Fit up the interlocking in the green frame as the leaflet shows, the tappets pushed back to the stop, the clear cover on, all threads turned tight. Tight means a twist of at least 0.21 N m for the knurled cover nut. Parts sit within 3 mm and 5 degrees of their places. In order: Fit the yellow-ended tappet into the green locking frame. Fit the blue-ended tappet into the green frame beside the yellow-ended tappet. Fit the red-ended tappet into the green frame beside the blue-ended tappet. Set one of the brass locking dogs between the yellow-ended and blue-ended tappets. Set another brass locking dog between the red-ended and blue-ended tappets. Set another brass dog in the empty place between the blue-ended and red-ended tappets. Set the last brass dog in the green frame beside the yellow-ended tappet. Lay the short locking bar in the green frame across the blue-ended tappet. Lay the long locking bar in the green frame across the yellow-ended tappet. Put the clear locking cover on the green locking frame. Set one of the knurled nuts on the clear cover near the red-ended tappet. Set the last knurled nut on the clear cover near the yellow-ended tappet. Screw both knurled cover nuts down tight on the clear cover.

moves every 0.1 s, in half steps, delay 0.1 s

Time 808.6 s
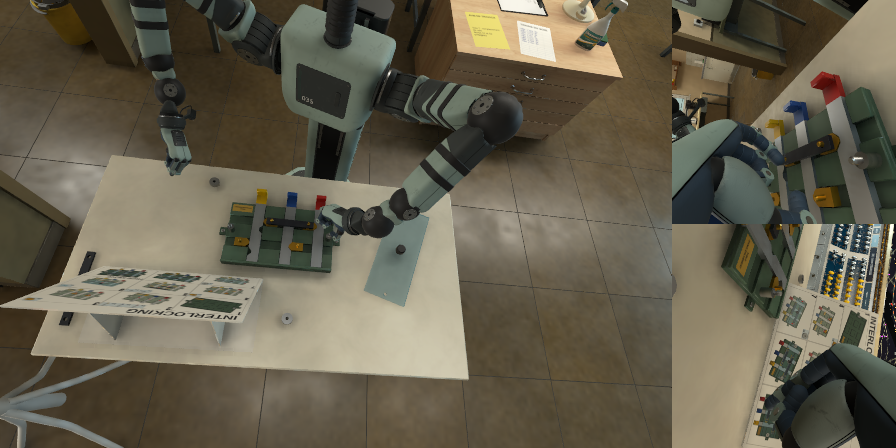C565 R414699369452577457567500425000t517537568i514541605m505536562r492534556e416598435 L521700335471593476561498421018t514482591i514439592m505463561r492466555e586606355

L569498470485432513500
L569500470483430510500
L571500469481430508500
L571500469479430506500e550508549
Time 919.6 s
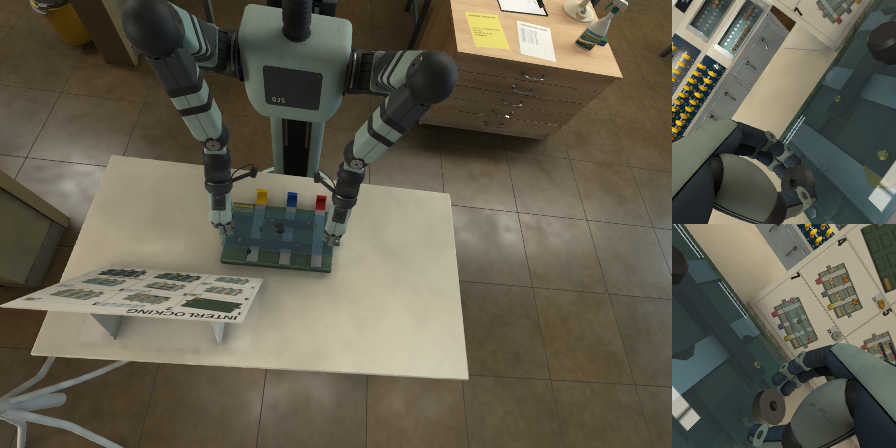C565 R452715341500600500502500400038t513514604i520565605m506565605r491534555e437600378 L523715338499600500519500598020t517478604i521445605m505445605r492463547e556603372

L502496502t500501500i500499500m500499500
hold
Lt498500500i500499500m500498500
L500498502t498500500i500499500
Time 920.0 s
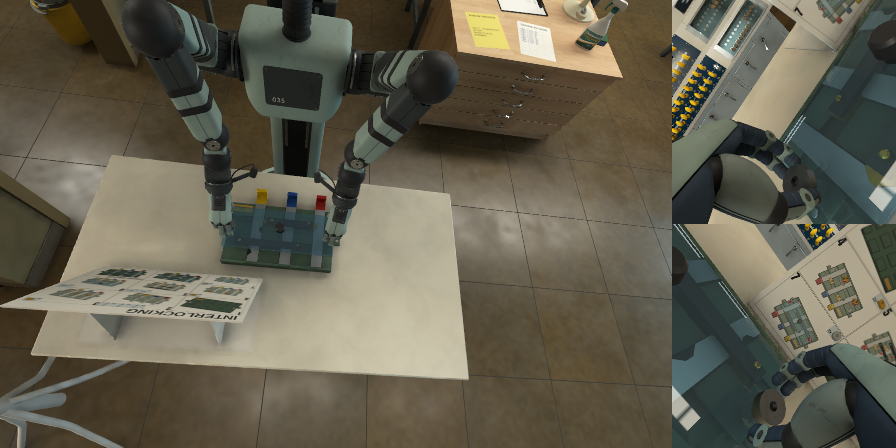C565 R453715341500600500502500400038t513514604i520565605m506565605r491534555e437600378 L523715338500600500520500598025t518480605i521443606m505443605r492463547e557603372

Lt498504500i500495500m500495500
Lt496508499i499491499m500492499r500501504
Lt495508500i499493500m500494500
Lt496504500r500501504
Lt498500500r500501504
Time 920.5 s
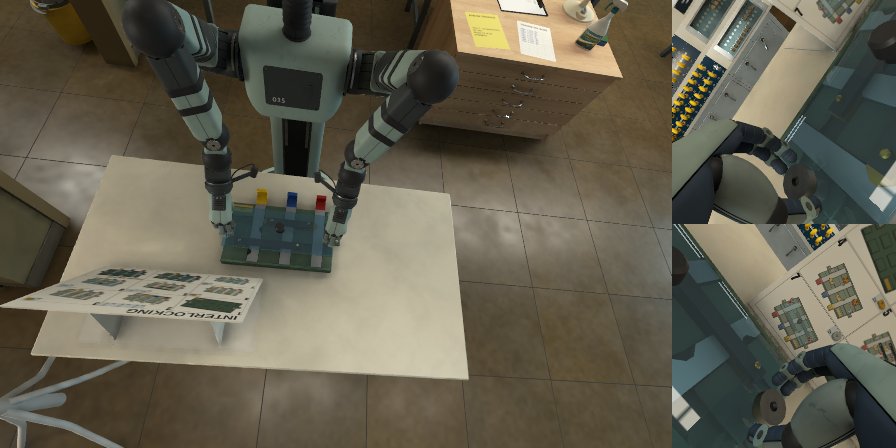C565 R453715341500600500502500400038t513514604i520565605m506565605r491534555e437600378 L523715338500600500520500598038t515486604i520436605m505437605r492464550e557603372

R498488502t500497500i500504500m500503500 L500488502t499501500i500497500m501497500r500501504
R496466500500498502500t500494500i500506500m500506500 L502468500t500505500i500494500m501494500r500501504
R478448487498486510500 L520450487496512492500t500505500
R451442467495468522500 L545444469491528480500m500496500
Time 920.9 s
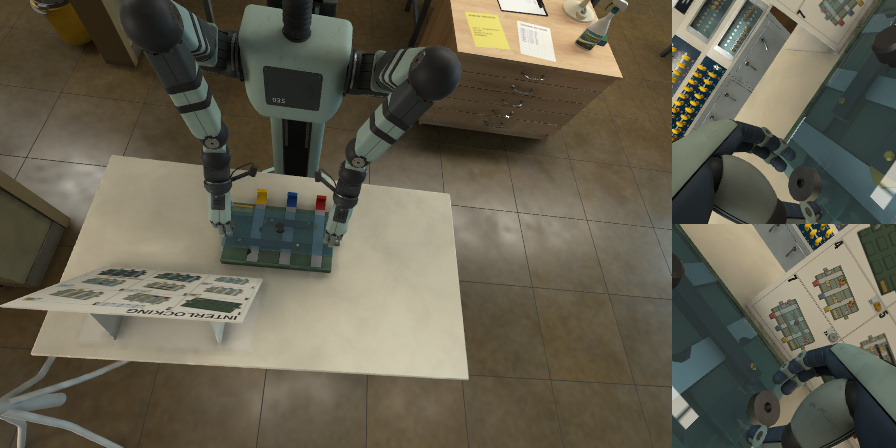C565 R452712340499600500503500400043t513512604i520568605m506567605r491534555e436597380 L524712338500600500520500598043t513488604i520433606m505433605r492466554e558601375

R431446454491452530500 L565448452489540470500
R423454450491444534500 L573456446485546466500
R423470458487442536500 L573470454481552464500
R429484472481440539500 L571486468477556463500
